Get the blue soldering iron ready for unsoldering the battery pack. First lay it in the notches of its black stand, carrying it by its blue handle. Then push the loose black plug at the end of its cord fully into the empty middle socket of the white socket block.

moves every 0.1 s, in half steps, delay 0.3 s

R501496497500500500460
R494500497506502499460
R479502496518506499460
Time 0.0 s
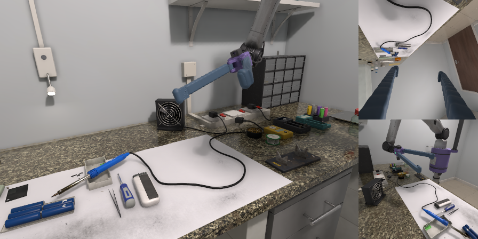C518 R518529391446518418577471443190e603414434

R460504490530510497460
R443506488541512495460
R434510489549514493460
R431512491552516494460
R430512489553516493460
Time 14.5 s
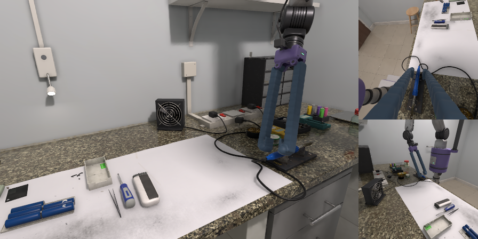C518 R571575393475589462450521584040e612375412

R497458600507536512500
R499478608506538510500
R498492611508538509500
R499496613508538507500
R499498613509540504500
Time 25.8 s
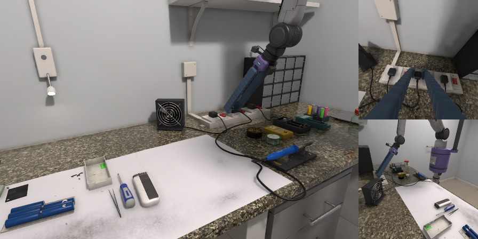C518 R568577511470579553588500548032e615389426

R501494497500498500519
R501492497
R502476495
R506456490
R511434482
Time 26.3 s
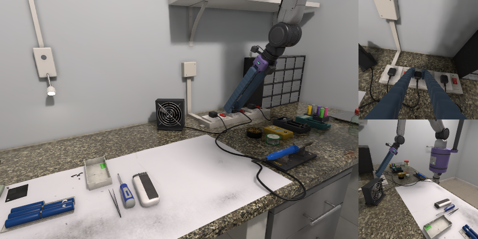C518 R568576511471580553587500548034e615389426

R516422475
R519418469
R521424463
R517438470
R511456478
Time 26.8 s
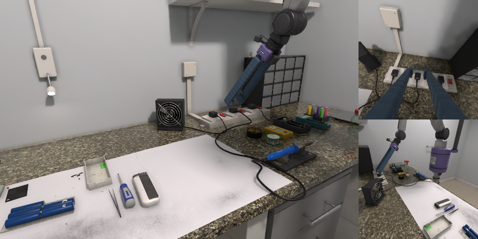C518 R570564508470579553587500549052e619378420

R505478488
R503490496
hold
hold
hold
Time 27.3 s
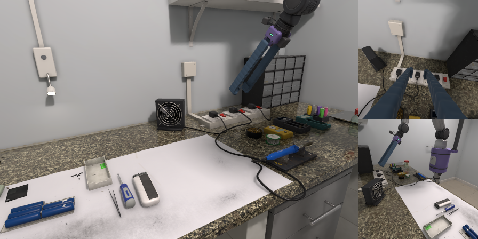C518 R573550501470580553587500549052e625366410

hold
hold
hold
hold
hold
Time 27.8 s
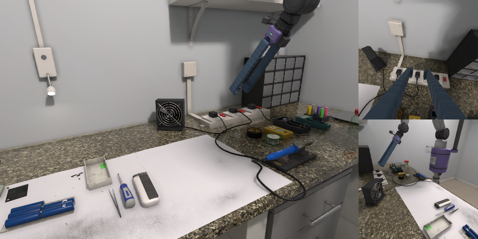C518 R574550501470580553587500549052e625366410

hold
hold
hold
hold
hold
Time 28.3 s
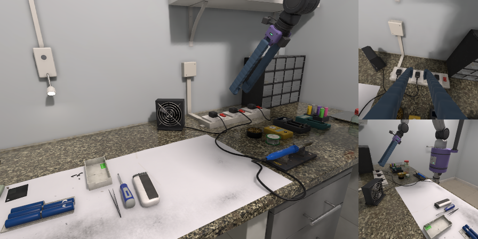C518 R574550501470580553587500549052e625366410

done
